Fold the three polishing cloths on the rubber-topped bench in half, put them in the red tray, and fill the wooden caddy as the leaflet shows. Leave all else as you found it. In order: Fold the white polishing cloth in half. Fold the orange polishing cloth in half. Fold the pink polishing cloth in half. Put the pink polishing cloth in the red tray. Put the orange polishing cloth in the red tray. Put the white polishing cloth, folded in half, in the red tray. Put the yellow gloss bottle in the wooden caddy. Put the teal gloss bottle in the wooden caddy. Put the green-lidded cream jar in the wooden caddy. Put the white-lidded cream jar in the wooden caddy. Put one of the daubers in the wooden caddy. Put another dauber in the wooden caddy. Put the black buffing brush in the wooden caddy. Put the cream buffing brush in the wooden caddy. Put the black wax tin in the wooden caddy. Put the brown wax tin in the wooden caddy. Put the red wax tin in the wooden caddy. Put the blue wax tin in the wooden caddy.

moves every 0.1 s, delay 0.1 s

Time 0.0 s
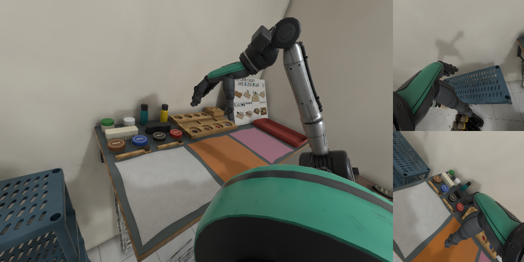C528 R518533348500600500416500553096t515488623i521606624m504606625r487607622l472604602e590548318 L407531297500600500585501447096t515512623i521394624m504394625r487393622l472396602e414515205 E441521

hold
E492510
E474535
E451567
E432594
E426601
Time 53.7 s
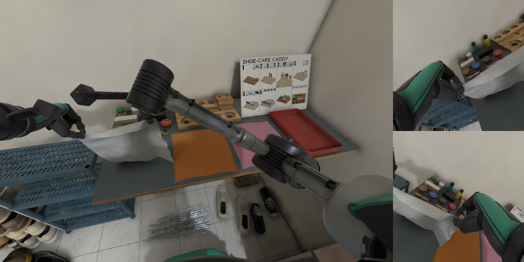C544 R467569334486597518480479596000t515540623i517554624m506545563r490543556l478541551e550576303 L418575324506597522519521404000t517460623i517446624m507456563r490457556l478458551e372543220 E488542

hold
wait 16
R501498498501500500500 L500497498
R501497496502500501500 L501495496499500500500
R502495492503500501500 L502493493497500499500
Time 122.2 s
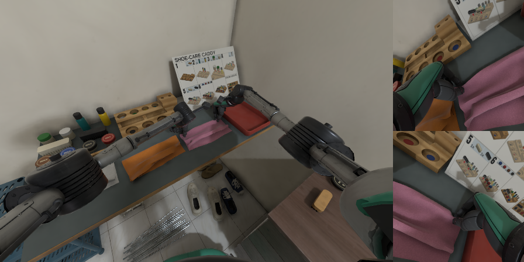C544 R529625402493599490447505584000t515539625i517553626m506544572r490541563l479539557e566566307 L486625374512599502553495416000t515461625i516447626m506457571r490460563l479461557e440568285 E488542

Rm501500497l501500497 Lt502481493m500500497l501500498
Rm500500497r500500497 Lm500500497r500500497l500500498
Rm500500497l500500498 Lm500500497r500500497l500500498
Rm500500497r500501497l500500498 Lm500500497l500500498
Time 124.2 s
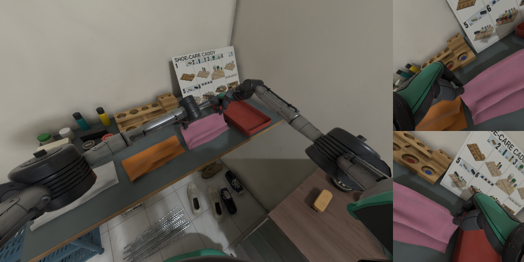C544 R531609399485599505447488584000t515540625i517554626m506545563r490543556l478542551e584569299 L488608371502599516553513416000t515461625i516448626m506455563r490457556l478459551e434564286 E488542

R505472492506500505500e522496489 L505472492506500504500
R505470492506500504500 L505471492507500505500
R505472493506500504500 L505473493506500504500
R504478493505499503500 L504477494504500503500
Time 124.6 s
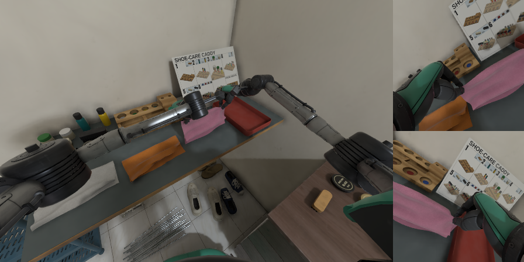C544 R533598396480597514449477583000t515540625i517554626m506545563r490543556l478542551e592568295 L489597369497597525552523418000t515461625i516448626m506455563r490457556l478459551e433562287 E488542

R502485495503499503500 L502485496502500502500
L501493498
hold
hold
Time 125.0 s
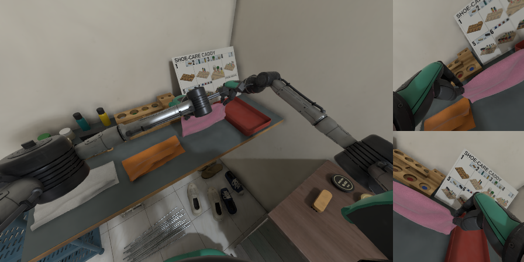C544 R533594395477596516449474582000t515540625i517554626m506545563r490543556l478542551e594567293 L490593368495596527552526418000t515461625i516448626m506455563r490457556l478459551e433561287 E488542

hold
hold
hold
hold
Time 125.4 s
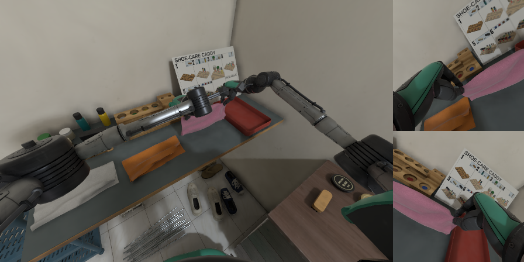C544 R533594395477596516449474582000t515540625i517554626m506545563r490543556l478542551e594567293 L490593368495596527552526418000t515461625i516448626m506455563r490457556l478459551e433561287 E488542

hold
hold
hold
hold
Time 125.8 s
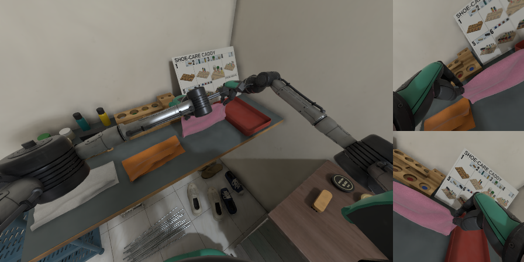C544 R533594395477596516449474582000t515540625i517554626m506545563r490543556l478542551e594567293 L490593368495596527552526418000t515461625i516448626m506455563r490457556l478459551e433561287 E488542

hold
R502499496500503500500 L500499503501503500500
R503497492501506500500 L501497507502507500500
R505496486501509500500 L501496511503511501500
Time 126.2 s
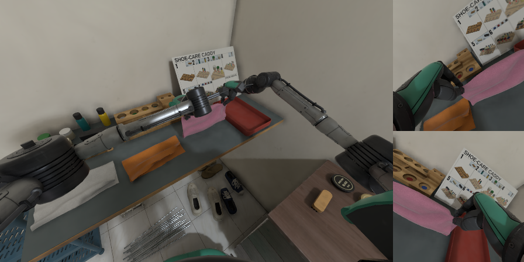C544 R534593394478596518452473584000t515540625i517554626m506545563r490543556l478542551e596567292 L490593369496596528548527416000t515461625i516448626m506455563r490457556l478459551e432560287 E488542

R505495482502511500500 L501495514504514501500
R506495480502513501500 L500495516504516501500e486494499
R505495480502513501500 L501494516504516500500
R505495480501513501500 L501494516504516500500
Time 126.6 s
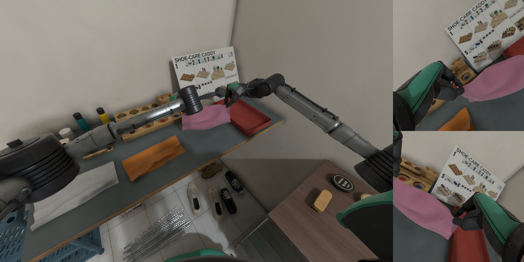C544 R537592387481595524467471590000t515540625i517554626m506545563r490543556l478542551e603567285 L491591375501594533530532410000t515461625i516448626m506455563r490457556l478459551e427558287 E488542

R505494480501513500500 L501495516504516500500
R506494481502513500500 L500495517504516501500
R506495481502513501500 L500495517504516500500
R506495481501513501500 L500494517504516500500
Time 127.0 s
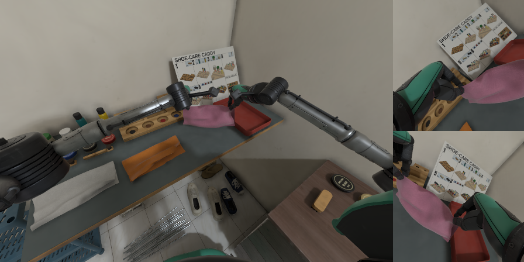C544 R539589379485594530484468593000t515540625i517554626m506545563r490543556l478542551e608566279 L491589382508593537509536407000t515461625i516448626m506455563r490457556l478459551e424557286 E488542

R505495481501513500500e508496492 L501495516504515500500
R504495484501511500500 L501496514503513500500
R503497488501508500500 L500497510503510500500
L500497505
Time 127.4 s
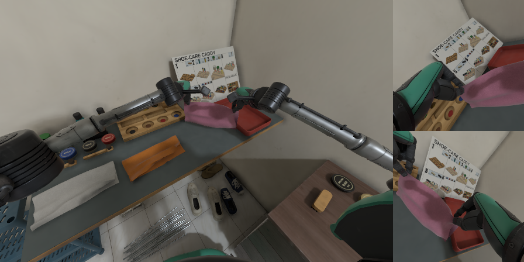C544 R541588373489593534499466594000t515540625i517554626m506545563r490543556l478542551e610565277 L492587388514591539492540409000t514461625i516448626m506455563r490457556l478459551e423556286 E488542

L500499502501502500500
hold
L500500500
hold
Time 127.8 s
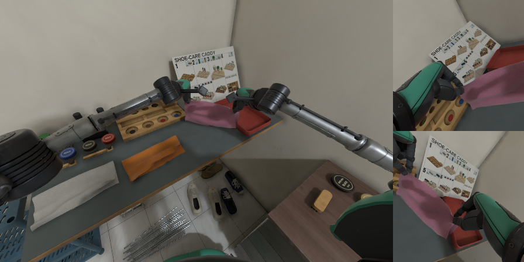C544 R541588373489593534500466594000t515540625i517554626m506545563r490543556l478542551e610565277 L492587388515591539490541409000t514461625i516448626m506455563r490457556l478459551e422556286 E488542

hold
hold
hold
R500499499 L500499500
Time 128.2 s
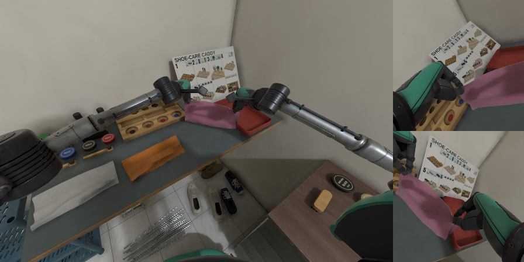C544 R541587372489594534499466594000t515540625i517554626m506545563r490543556l478542551e610565277 L492587388515591539491541409000t514461625i516448626m506455563r490457556l478459551e422556286 E488542

hold
Re500504501 Le498499502
R500499500e500507502 Le497502503
Re501510504 L500499500e496507503
Re501510505 L500497500e497509504
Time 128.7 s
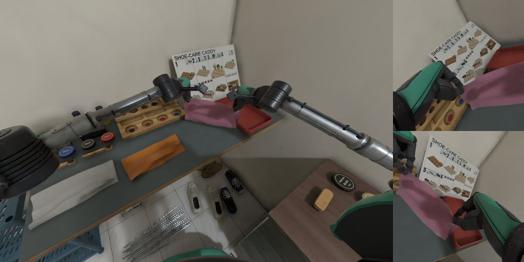C545 R541584372489593534499466594000t515540625i517554626m506545563r490543556l478542551e610564277 L493584388515591539491541409000t514461625i516448626m506455563r490457556l478459551e422554286 E488542

Re501512505 Le496510504
R501498500e501513506 Le496511505
Re501515507 Le496512505
R500498500e500517508 Le496514506
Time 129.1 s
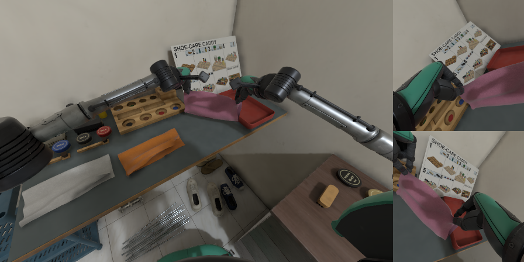C546 R542576369489594534500466594000t515540625i517554626m506545563r490543556l478542551e611561276 L493575385515591539491541409000t514461625i516448626m506455563r490457556l478459551e421550286 E488542

Re499517509 Le496514506
Re499517509 Le497514507
R500499500e499517509 Le497514507
Re499518509 Le497514507
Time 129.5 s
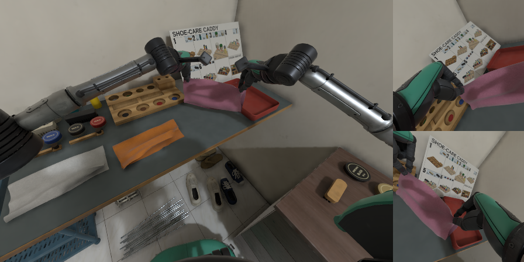C548 R543566366489594534500466594000t515540625i517554626m506545563r490543556l478542551e612558276 L494565382515591539491541409000t514461625i516448626m506455563r490457556l478459551e420546285 E488542

Re498518510 L500499500e497514507
R500500500500501500500e498518510 L500499500e498514508
Re498518511 Le498514508
Re498517510 L500500500e498512507
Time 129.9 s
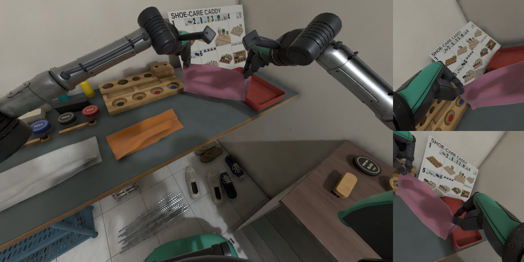C550 R544556362490593534501466594000t515540625i517554626m506545563r490543556l478542551e612556276 L495555378515591539490541409000t514461625i516448626m506455563r490457556l478459551e420542284 E488542

Re498514509 Le499510506
R500499500e498510507 Le499508505
R500500500e499508505
Re499506503 L500501500
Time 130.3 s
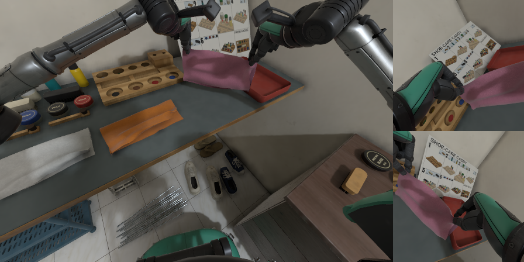C551 R545549359490593534501466594000t515540625i517554626m506545563r490543556l478542551e612554276 L495549375515591539490541409000t514461625i516448626m506455563r490457556l478459551e420539283 E488542

hold
hold
hold
L500501499
hold
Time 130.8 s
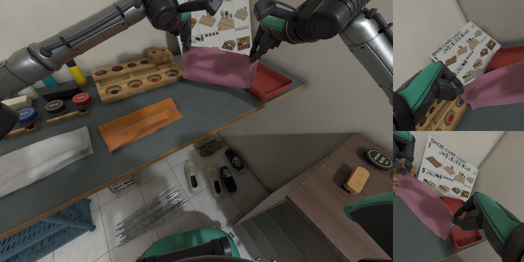C551 R545549359490593534501466594000t515540625i517554626m506545563r490543556l478542551e612554277 L496548375515591539490541409000t514461625i516448626m506455563r490457556l478459551e420538283 E488542

R499501500
R498501500 L498500500 B500500499
R497500500500499500500 L496500500500499500500 B500500498
R496500500 L495500499 B500500496
R494500501500499500500 L494500499500499500500 B501499495
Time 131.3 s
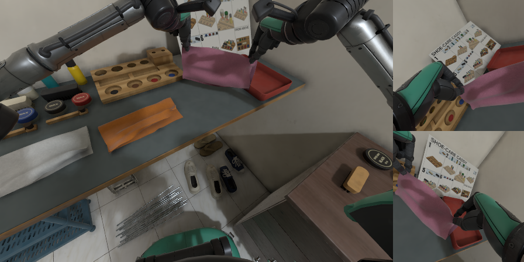C551 R544549359489593534500466594000t515540625i517554626m506545563r490543556l478542551e611554277 L495548375515591539491541409000t514461625i516448626m506455563r490457556l478459551e419539283 E488542

R493500501500499500500 L493500498500499500500 B501499494
R492500502500498500500 L490501499500498500500 B501499492
R490500502500498500500 L489501499 B500500491
R488500501500498500500 L487500497500498500500 B500499490
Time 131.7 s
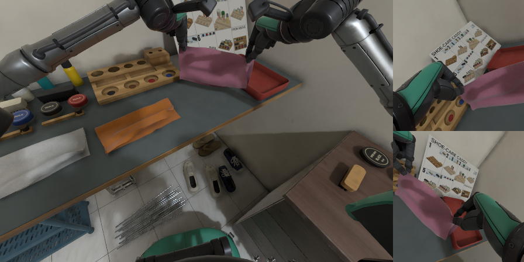C552 R541549359489594534498466594000t515540625i517554626m506545563r490543556l478542551e609555279 L492548374514591540492541409000t514461625i516448626m506455563r490457556l478459551e418539282 E488542

R487500501500498500500 L486500497500498500500 B500499489
R486499502501497500500 L484500497500497500500 B501499487
R485500502500497500500 L484500498499497500500 B501499485
R483500502500497500500 L481500497499497500500 B501498484
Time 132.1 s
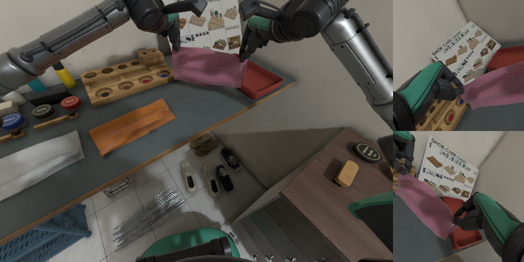C551 R535549360488593533495466594000t515540625i517554626m506545563r490543556l478542551e605557283 L486548374513591540496541409000t514461625i516448626m506455563r490457556l478459551e413540281 E488542

R482500502500497500500 L481500496500497500500 B501498484
R481500501500497500500 L480500495500496501500 B501499483
R479499501500496500500 L478500495500496501500 B501499482
R477500501500496501500 L476500494500496500500e484498491 B501498480
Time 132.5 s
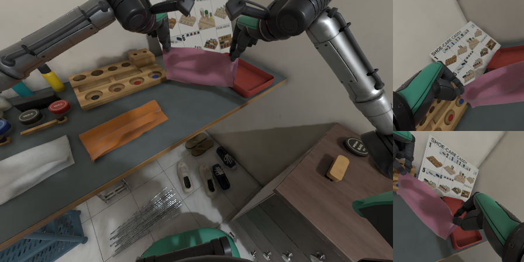C552 R528549361486594532491466594000t515540625i517554626m506545563r490543556l478542551e600559287 L478548372510591541500541409000t514461625i516448626m506455563r490457556l478459551e408541278 E488542

R477500501501496501500 L475500493500496500500 B502498480
R477501501501496500500 L476500493500496500500 B502498478
R476499500501495500500 L475499493500496500500 B502498478
R474499500500495500500 L473500492499495500500 B501498477
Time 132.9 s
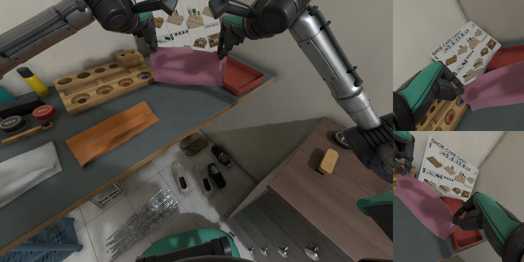C552 R519549362484593532485466593000t515540625i517554626m506545563r490543556l478542551e594560291 L468548369509591542505541409000t514461625i516448626m506455563r490457556l478459551e402540274 E488542

R474499499500495500500e484499510 L473499491499495500500 B501498477
R473499499500495500500e484498510 L473499490500495500500 B501498476
R473500498500495500500 L472500489500495500500 B502498475
R472501498500495501500 L472501489500495500500 B502498474
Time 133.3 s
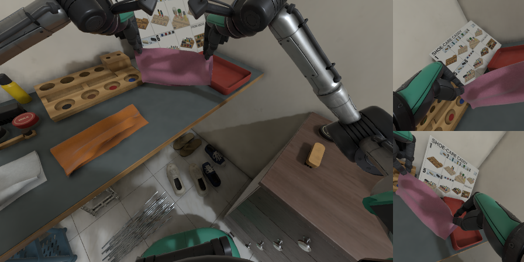C552 R508549362482593531479466592000t515540625i517554626m506545563r490543556l478542551e587560296 L457548366506591542511541410000t514461625i516448626m506455563r490457556l478459551e396541269 E488542

R471500497500495501500 L470500489500495500500 B502497474
R471499497500495500500 L470500488500495501500 B501497474
R472499496500495500500 L471499486499495501500e484497481 B501498474
R471500496500495500500 L471500485499495500500e485496481 B502498473
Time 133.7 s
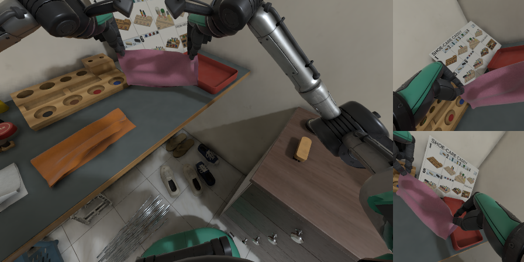C552 R498549361480594529473466590000t515540625i517554626m506545563r490543556l478542551e581560299 L446548362503591542517541411000t514461625i516448626m506455563r490457556l478459551e390541262 E488542

R470499495501494500500 L470499485500494500500e485497480 B502498473
R470500495500494500500 L471501486500494500500e486499479 B502497473
R471500494500495501500 L472500486500495500500 B501498473
R471498492500495501500 L472499483499495500500 B502497473
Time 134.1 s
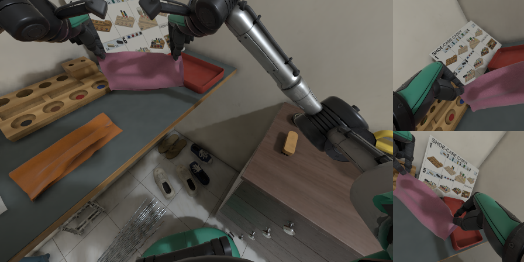C552 R484549359478594527465466588000t515540625i517554626m506545563r490543556l478542551e572559302 L433548356499591542525541412000t514461625i516448626m506455563r490457556l478459551e383540253 E488542

R471500492501495500500 L472500483499494500500 B502498473
R471500492501494500500 L472499483500494500500 B502497473
R472501493500495500500 L473500484500495500500 B501498473
R472500492500495500500 L474499482500495500500 B501497474
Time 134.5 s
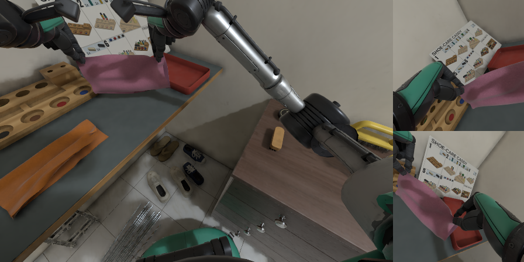C552 R473549356476593526459466585000t515540625i517554626m506545563r490543556l478542551e564559304 L421548349496591542531541414000t514461625i516448626m506455563r490457556l478459551e379540244 E488542

R473498491500495501500 L475499481500495500500 B502498474
R473499490500495501500e484496503 L475500481499495500500 B502498474
R474500491500495500500 L476500482499495500500 B502498475
R475500491500495500500 L477500483500495500500 B501498476
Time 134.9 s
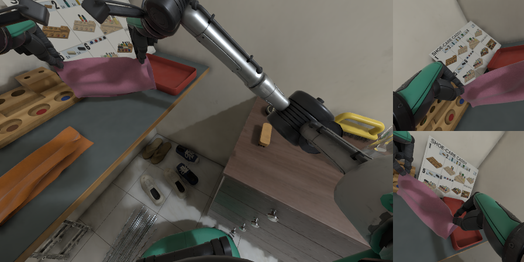C552 R461549353474593524454466582000t515540625i517554626m506545563r490543556l478542551e557557305 L411548342493591541537541417000t514461625i516448626m506455563r490457556l478459551e375539234 E488542

R476499490500495500500 L478499482500495500500 B501498476
R477499489500495501500 L479499482500495500500 B501498476
R477499489501495501500 L480499481500496500500 B502498478
R479500491500496500500 L481500483499496500500 B502498479
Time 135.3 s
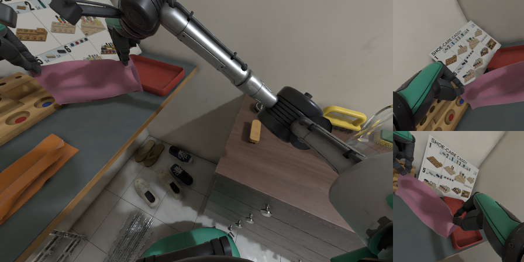C552 R451549349472593522448466578000t515540625i517554626m506545563r490543556l478542551e550557306 L402548335491591541543541420000t514461625i516448626m506455563r490457556l478459551e373536224 E488542

R480500491500496500500 L481500484499496500500 B501498479
R480500490500496500500 L482500484499496500500 B501498480
R482499490500496500500 L484499483500496500500 B501498481
R483498490500497500500 L486499484500496500500 B501498483
